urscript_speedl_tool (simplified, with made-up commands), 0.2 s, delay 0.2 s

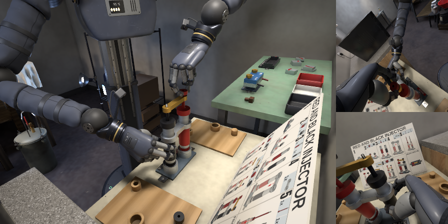R -24 369 472, 70 57 43, 53 0 -85, 30, tips 15 25 124, 24 70 125, 6 70 125, -10 43 56, -22 42 51. L 34 219 544, 0 100 0, 80 0 60, 18, tips 16 -31 124, 24 -64 125, 6 -63 125, -10 -43 56, -22 -42 51. Base. Camera 475, -3 47 88, 100 6 0

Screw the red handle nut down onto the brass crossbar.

right: speedl(in_tool([0.000, 0.000, 0.000, 0.00, 0.00, 0.00]), a=5)
right: rq_move(215)
right: set_thumb([0.000, 0.000, 0.000])
right: set_index([0.000, 0.000, 0.000])
right: set_middle([0.000, 0.000, 0.000])
right: set_ring([0.000, 0.000, 0.000])
right: set_little([0.000, 0.000, 0.000])
left: speedl(in_tool([-0.002, -0.003, 0.001, -0.01, -0.04, 1.48]), a=5)
left: rq_move(247)
left: set_thumb([0.000, 0.000, 0.000])
left: set_index([0.000, 0.000, 0.000])
left: set_middle([0.000, 0.000, 0.000])
left: set_ring([0.000, 0.000, 0.000])
left: set_little([0.000, 0.000, 0.000])
set_base([0.000, 0.000, 0.00])
